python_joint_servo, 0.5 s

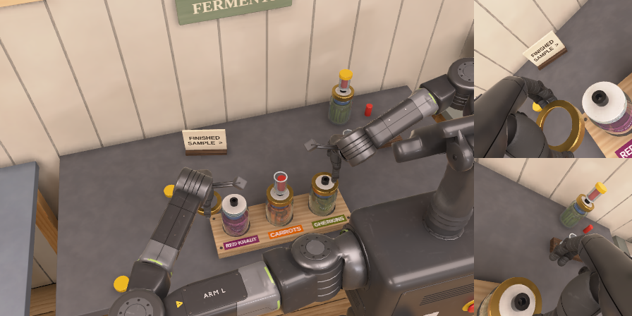R joints 104 10 -100 118 64 -98 127, 387 23 176, 4 4 -100, 95 -32 2, 77, tips 15 1 124, 24 92 125, 6 93 125, -10 40 66, -22 39 59. L joints 79 99 -76 130 76 -56 27, 357 384 182, 0 0 -100, -99 15 0, 67, tips 15 -7 124, 24 -89 125, 7 -89 125, -10 -43 56, -22 -42 51. Torso joints 308. Base. Camera -351 427 1134, 65 -12 -75, -24 -97 -5
right.servo_j([1.811, 0.172, -1.750, 2.051, 1.125, -1.706, 2.217])
right.gripper.move(0.077)
right.move_thumb(0.015, 0.001, 0.124)
right.move_index(0.024, 0.092, 0.125)
right.move_middle(0.006, 0.093, 0.125)
right.move_ring(-0.010, 0.040, 0.066)
right.move_little(-0.022, 0.039, 0.059)
left.servo_j([1.386, 1.730, -1.334, 2.268, 1.333, -0.983, 0.477])
left.gripper.move(0.067)
left.move_thumb(0.015, -0.007, 0.124)
left.move_index(0.024, -0.089, 0.125)
left.move_middle(0.007, -0.089, 0.125)
left.move_ring(-0.010, -0.043, 0.056)
left.move_little(-0.022, -0.042, 0.051)
torso.move(0.308)
base.move(0.000, 0.000, 0.000)

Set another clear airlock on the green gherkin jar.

right.servo_j([1.829, 0.711, -1.868, 2.070, 0.991, -1.141, 1.393])
right.gripper.move(0.045)
right.move_thumb(0.015, 0.018, 0.124)
right.move_index(0.024, 0.078, 0.125)
right.move_middle(0.006, 0.078, 0.125)
right.move_ring(-0.010, 0.041, 0.066)
right.move_little(-0.021, 0.039, 0.059)
left.servo_j([1.413, 1.347, -1.277, 2.449, 0.975, -1.681, 1.551])
left.gripper.move(0.052)
left.move_thumb(0.016, -0.030, 0.122)
left.move_index(0.023, -0.076, 0.125)
left.move_middle(0.006, -0.077, 0.124)
left.move_ring(-0.011, -0.042, 0.056)
left.move_little(-0.021, -0.042, 0.051)
